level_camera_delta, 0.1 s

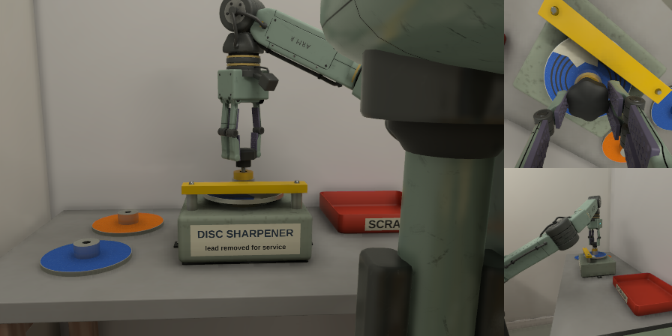R -16 114 840, 0 100 0, -78 0 -63, 47. Camera 304, 0 18 98, 100 0 0

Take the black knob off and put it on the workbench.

R508490499500504500491
